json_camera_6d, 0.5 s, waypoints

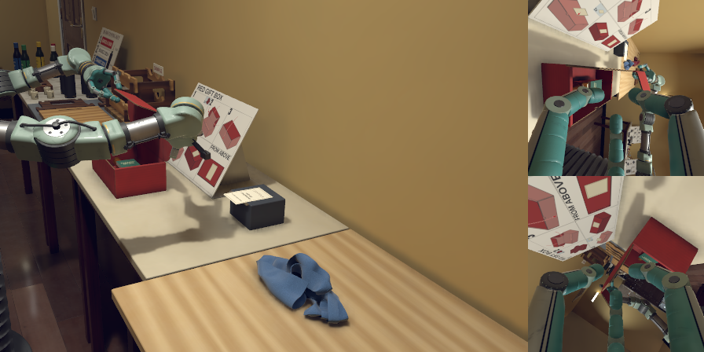R -237 -100 1436, -24 15 96, -94 22 -27, 37, tips 0 -26 147, 23 13 147, -23 13 146. L -513 -281 1775, 69 57 -45, 58 -81 -14, 37, tips 0 26 146, 22 -13 147, -23 -13 146. Base. Camera 635, 5 -93 -36
{"right": {"position": [-0.237, -0.100, 1.436], "rotation": [0.250, 0.964, -0.093, -0.939, 0.218, -0.266], "gripper": 0.037, "thumb": [0.000, -0.026, 0.147], "index": [0.023, 0.013, 0.147], "middle": [-0.023, 0.013, 0.146]}, "left": {"position": [-0.513, -0.281, 1.775], "rotation": [0.445, 0.162, 0.881, 0.576, -0.805, -0.142], "gripper": 0.037, "thumb": [0.000, 0.026, 0.146], "index": [0.022, -0.013, 0.147], "middle": [-0.023, -0.013, 0.146]}, "base": [0.000, 0.000, 0.000]}

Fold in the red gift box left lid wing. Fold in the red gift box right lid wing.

{"right": {"position": [-0.237, -0.100, 1.436], "rotation": [0.250, 0.964, -0.093, -0.939, 0.218, -0.266], "gripper": 0.037, "thumb": [0.000, -0.025, 0.147], "index": [0.023, 0.013, 0.146], "middle": [-0.022, 0.013, 0.146]}, "left": {"position": [-0.525, -0.288, 1.834], "rotation": [-0.103, 0.544, 0.833, 0.758, -0.499, 0.419], "gripper": 0.037, "thumb": [0.000, 0.027, 0.146], "index": [0.023, -0.013, 0.147], "middle": [-0.023, -0.014, 0.147]}, "base": [0.000, 0.000, 0.000]}
